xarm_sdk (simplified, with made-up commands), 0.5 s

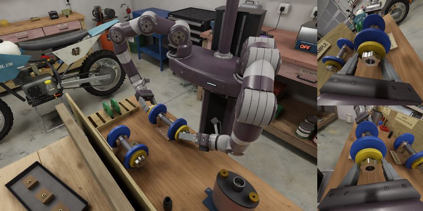R 278 -195 912, 28 88 -39, 90 -10 42, 64. L 311 65 909, 20 -93 -30, -71 8 -70, 65. Base. Camera 785 401 1554, -54 -57 -62, -70 71 -5
right.set_servo_cartesian([278.5, -195.3, 912.3, 132.4, -55.1, 125.5])
right.set_gripper_position(583)
left.set_servo_cartesian([311.0, 64.7, 909.1, -113.5, -40.4, -152.4])
left.set_gripper_position(587)
base.move(0.0, 0.0, 0.0)

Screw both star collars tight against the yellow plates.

right.set_servo_cartesian([281.2, -228.0, 914.8, 130.8, -38.3, 131.6])
right.set_gripper_position(221)
left.set_servo_cartesian([312.7, 95.7, 914.0, -122.3, -54.2, -136.5])
left.set_gripper_position(226)
base.move(-0.2, -0.1, 0.0)
